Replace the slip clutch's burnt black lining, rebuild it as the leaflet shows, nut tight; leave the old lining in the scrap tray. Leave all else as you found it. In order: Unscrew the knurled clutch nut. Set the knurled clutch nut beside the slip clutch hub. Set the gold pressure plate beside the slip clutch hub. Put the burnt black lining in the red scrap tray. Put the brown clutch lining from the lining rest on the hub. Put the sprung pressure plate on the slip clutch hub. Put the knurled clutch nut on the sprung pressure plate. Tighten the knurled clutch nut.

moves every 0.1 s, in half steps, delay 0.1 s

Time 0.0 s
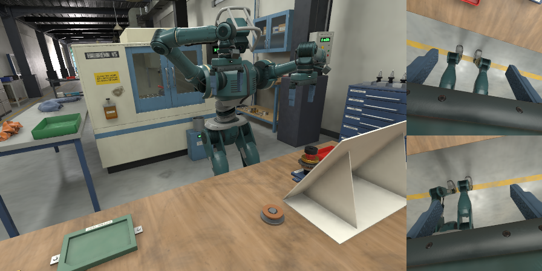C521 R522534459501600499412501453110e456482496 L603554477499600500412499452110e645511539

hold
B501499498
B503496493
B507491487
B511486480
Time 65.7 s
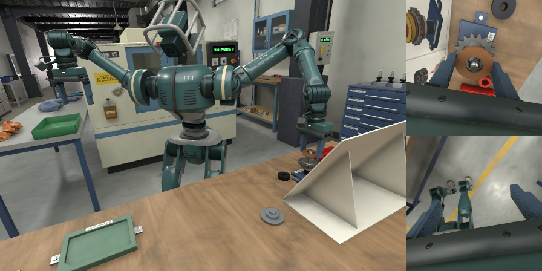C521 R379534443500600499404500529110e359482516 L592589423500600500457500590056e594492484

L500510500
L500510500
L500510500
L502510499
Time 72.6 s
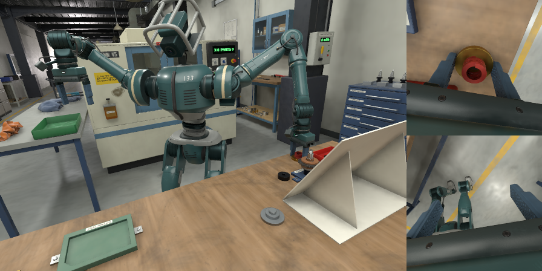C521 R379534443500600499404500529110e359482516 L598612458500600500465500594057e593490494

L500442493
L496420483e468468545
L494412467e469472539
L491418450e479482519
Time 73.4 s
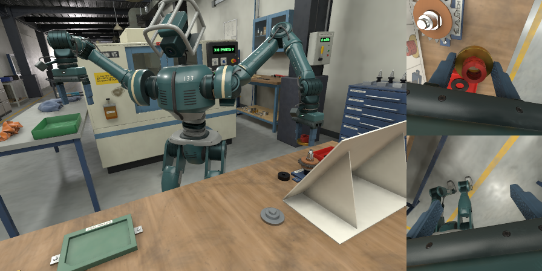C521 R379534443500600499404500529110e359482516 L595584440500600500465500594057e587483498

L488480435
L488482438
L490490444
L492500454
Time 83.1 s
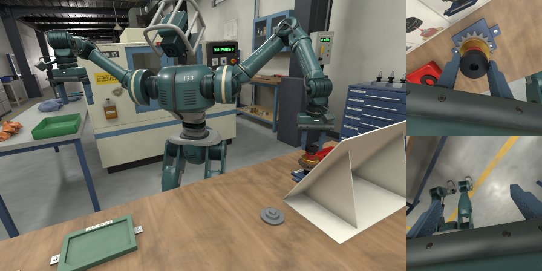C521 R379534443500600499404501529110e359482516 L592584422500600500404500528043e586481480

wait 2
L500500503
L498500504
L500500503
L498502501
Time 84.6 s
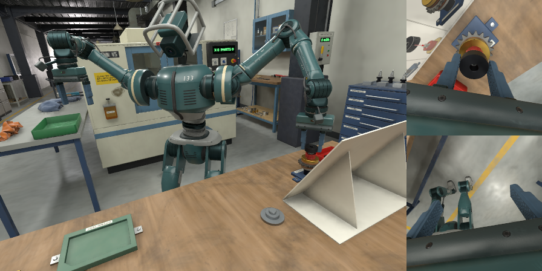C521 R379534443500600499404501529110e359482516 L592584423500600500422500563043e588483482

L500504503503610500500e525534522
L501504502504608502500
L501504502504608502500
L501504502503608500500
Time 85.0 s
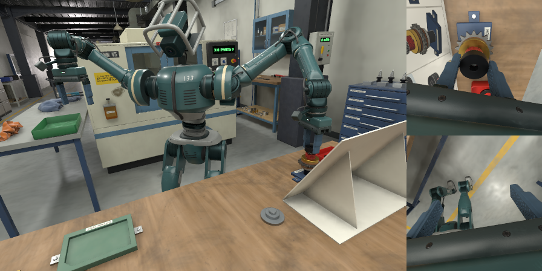C521 R379534443500600499404501529110e359482516 L592584423500600499490501600043e593489487

L503504500504610499500
L503504500504610499500
L502504499504610499500e516528508
L502504499504608499500
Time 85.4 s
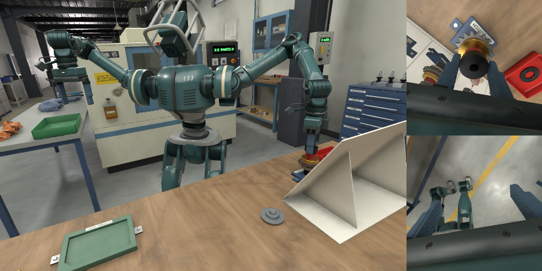C521 R379534443500600499404501529110e359482516 L592584423500600499571501570043e596495490

L502504499504608499500
L502504499503610500500
L502504499502610499500
L500504497502610499500
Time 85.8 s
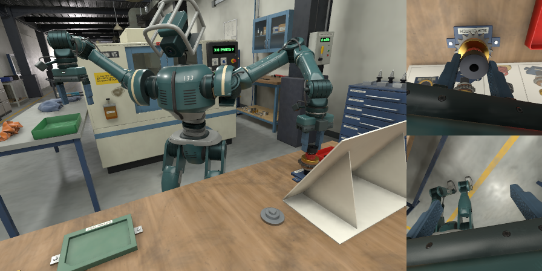C521 R379534443500600499404501529110e359482516 L592585423500600500600500509043e598498491

L499504498503610500500e511526505
L499504498503610500500
L499504498501610502500
L497504500501610502500
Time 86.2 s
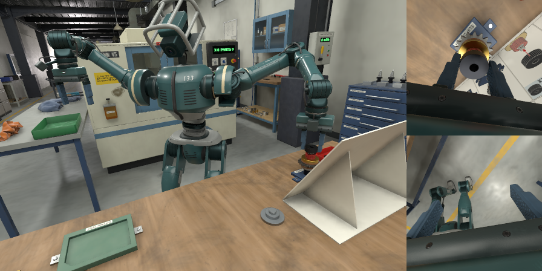C521 R379534443500600499404501529110e359482516 L592585423500600500577500436043e599503493

L497504500503610500500
L497504500504610502500
L497504500504610502500
L497502502504608502500e507520503
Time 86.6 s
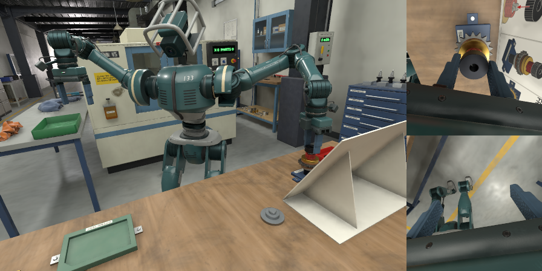C521 R379534443500600499404501529110e359482516 L593585423501600499497499400043e600505494

L497502502506608501500
L497502502506608501500
L497502502506610501500
L498502504504610499500
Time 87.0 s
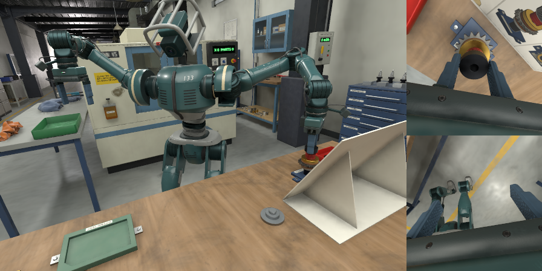C521 R379534443500600499404500529110e359482516 L592585422500600499435499424043e601508495

L498502504504610499500e504514499
L498502504506602498500
L498502504503566498500
L499502506503526498500
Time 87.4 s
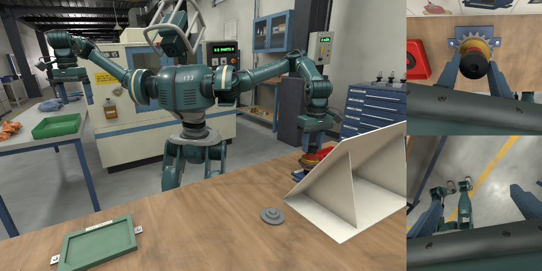C521 R379534443500600499404500529110e358482516 L592585422499600499400499490043e602510495

hold
hold
L500498500500500500500
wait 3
L500500503502484499514
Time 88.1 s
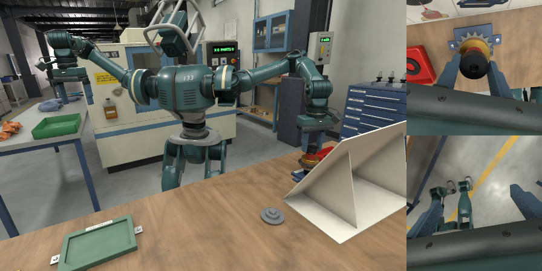C521 R379534443500600499404500529110e358482516 L592585422499600499400499493043e602510495

L501502504502462499511
L500502503500432497500
L500502500499408498500
L500500500497398500500
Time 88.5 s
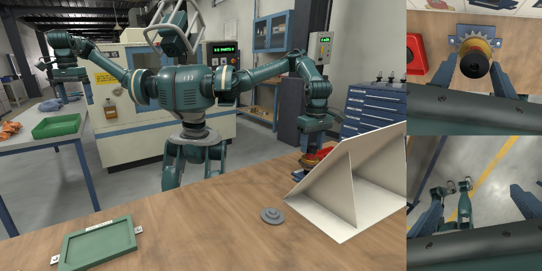C521 R379534443500600499404500529110e358482516 L592585423500600500409500458054e601508494

L501500502497396500500
L500500500499394498500e499494498
L500500500499394498500
L500500500497394500500
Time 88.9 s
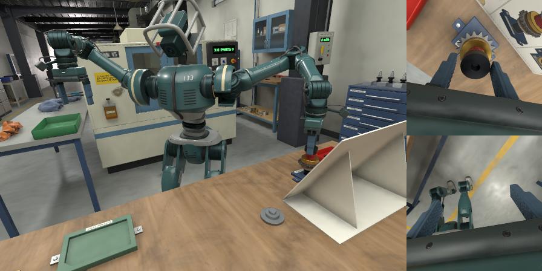C521 R379534443500600499404500529110e358482516 L592585423500600500455500411054e601507494

L500500500497394500500
L499498498497396500500
L500500500497396500500
L500500500497396500500e496492498
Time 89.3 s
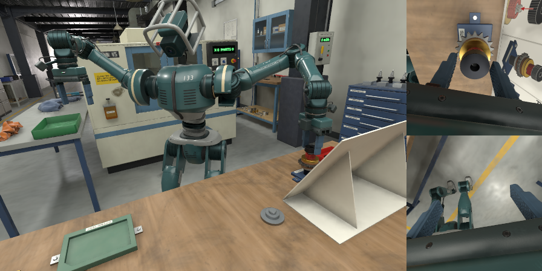C521 R379534443500600499404500529110e358482516 L592585423500600500540500408054e600503493

L500500500497396500500
L500500500499394498500
L500500500499394498500
L500500500497394500500
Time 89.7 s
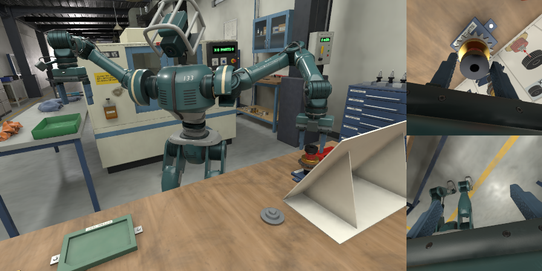C521 R379534443500600499404501529110e359482516 L592585423500600500588500453054e599501492

L500498500497394500500
L500498500497396500500
L500500500497396500500e495488493
L500500500497396500500
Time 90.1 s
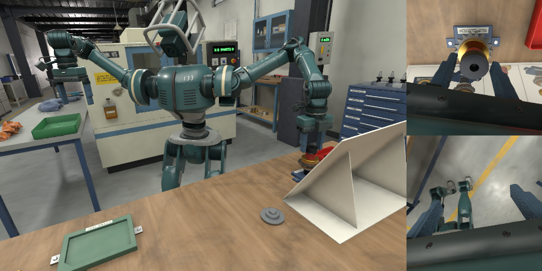C521 R379534443500600499404500529110e359482516 L592585423500600500596500529054e597497491

L500500500500396500500
L500500500500394500500
L499500498497394500500
L500500500497394500500
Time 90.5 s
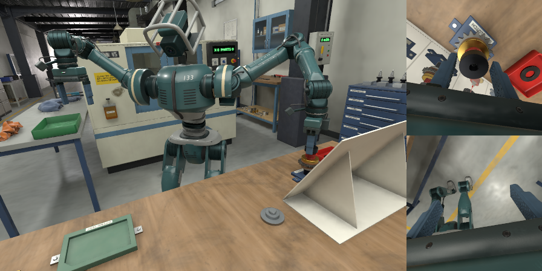C521 R379534443500600499404500529110e358482516 L592585423500600501549500587054e596494489

L500500500499394498500
L500500500499394498500
L500498500499396498500e484478487
L498498501497396500500
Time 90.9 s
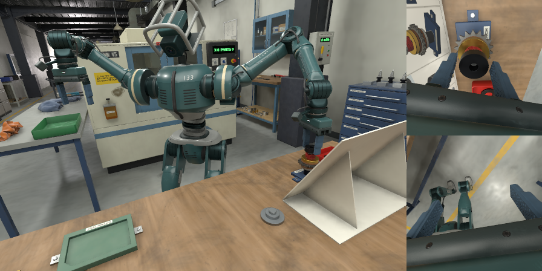C521 R379534443500600499404500529110e358482516 L592585423500600500465500594054e591487485

L500500500497394500500
L499500498497394500500
L499500498500402500500
L500500500500438500500
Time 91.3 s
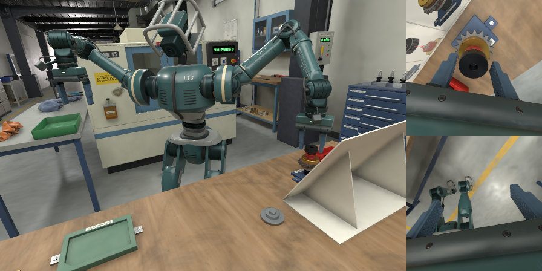C521 R379534443500600499404500529110e359482516 L592585423500600500414500550054e588483481

hold
hold
L498500501
L498500501500500500476
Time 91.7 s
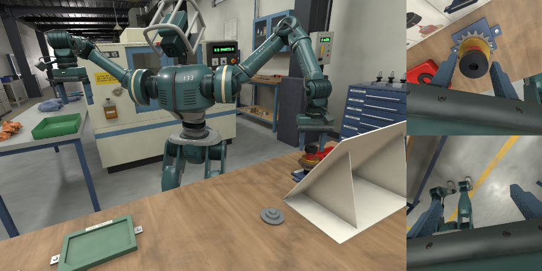C521 R379534443500600499404500529110e359482516 L592585423500600500403500525054e585480479

hold
hold
hold
L498500501500508500500
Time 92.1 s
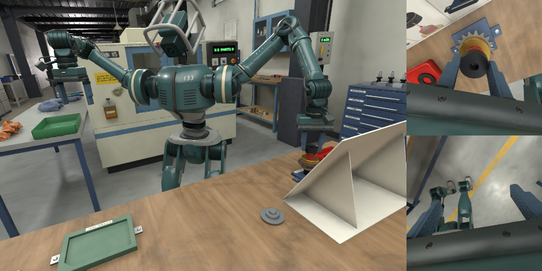C521 R379534443500600499404500529110e359482516 L593585423500600500403500524042e585480479

L498500501501544502500
L498500501501584502500e527528525
L498500501501606502500
L498500501503610500500
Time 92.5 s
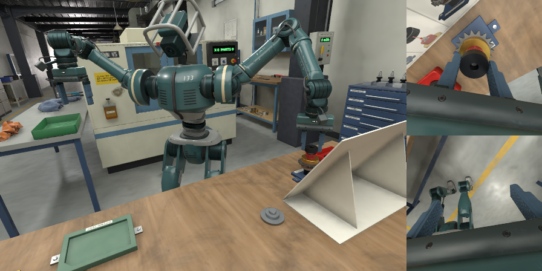C521 R379534443500600499404500529110e358482516 L592585423500600500421501561042e589484483

L498500501504608502500
L498500501504608502500
L498500501504608502500e520532518
L498500501506610501500
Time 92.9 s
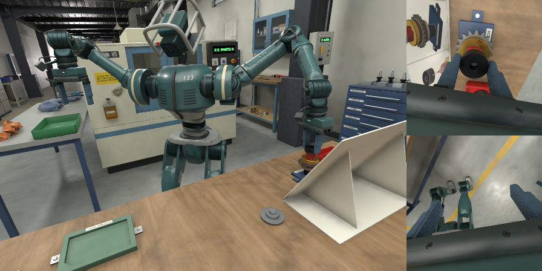C521 R379534443500600499404501529110e358482516 L592585423500600499488501599042e593490488

L498502501506608501500
L498502501504608499500
L498502501504610499500
L498502501504608499500e513528505
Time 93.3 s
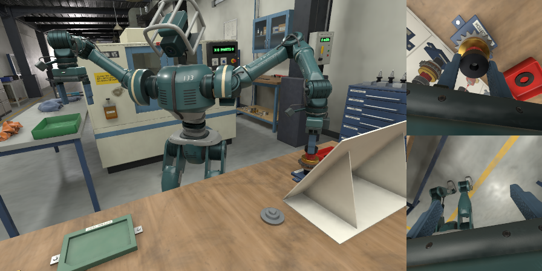C521 R379534443500600499404501529110e358482516 L592585423500600499555501584042e596494490

L500502503504608499500
L500502503504608499500
L500502503506610498500
L498502501503608498500
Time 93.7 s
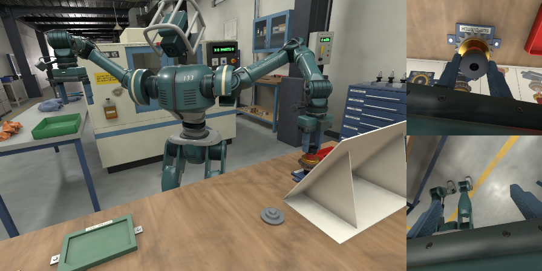C521 R379534443500600499404501529110e358482516 L592585423499600499600501509042e598500492

L498502501503608498500
L500502500503608498500
L500502503502608499500e507520503
L500502503503608500500
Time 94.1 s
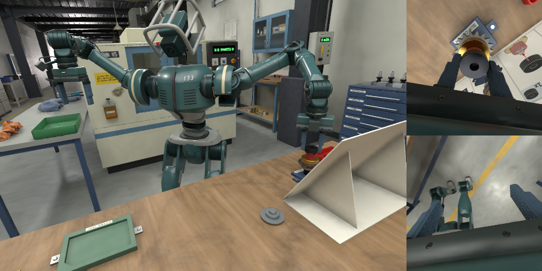C521 R379534443500600499404500529110e358482516 L592585423500600500583500444042e599502492

L500502503503610500500
L500502503503608500500
L500502503504608499500
L500502503504610499500e506518501
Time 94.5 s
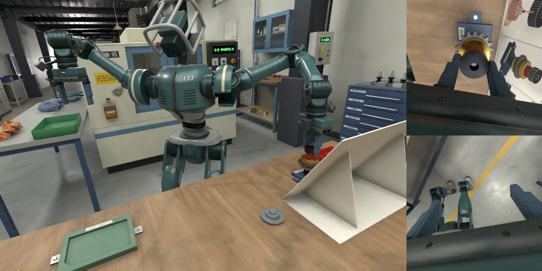C521 R379534443500600499404500529110e358482516 L592585423500600499518499402042e600505494

L500502503504608499500
L500502503504608499500
L500502503506608498500
L500502503506608498500
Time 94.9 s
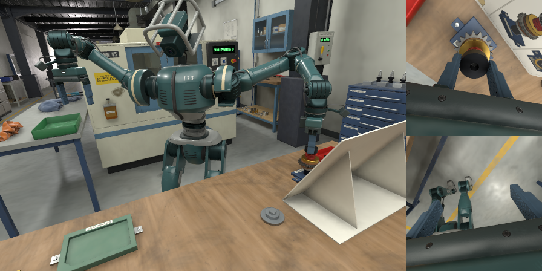C521 R379534443500600499404501529110e359482516 L592585423499600498434498425042e601508495

L500502503506608498500e505514497
L500502503506600498500
L500502503503564498500
L500502503503524498500
